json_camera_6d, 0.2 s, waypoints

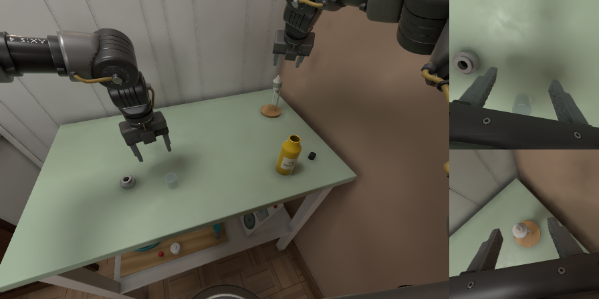R 218 -307 663, 12 15 98, 98 16 -15, 66. L -214 8 574, 0 68 73, 87 -36 33, 76. Base. Camera 499, 0 -68 -73
{"right": {"position": [0.218, -0.307, 0.663], "rotation": [0.177, -0.976, 0.125, 0.976, 0.158, -0.146], "gripper": 0.066}, "left": {"position": [-0.214, 0.008, 0.574], "rotation": [-0.487, -0.640, 0.595, 0.873, -0.355, 0.333], "gripper": 0.076}, "base": [0.000, 0.000, 0.000]}

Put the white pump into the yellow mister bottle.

{"right": {"position": [0.210, -0.301, 0.682], "rotation": [0.178, -0.976, 0.124, 0.976, 0.159, -0.147], "gripper": 0.066}, "left": {"position": [-0.233, 0.019, 0.564], "rotation": [-0.487, -0.639, 0.595, 0.873, -0.356, 0.333], "gripper": 0.076}, "base": [0.000, 0.000, 0.000]}
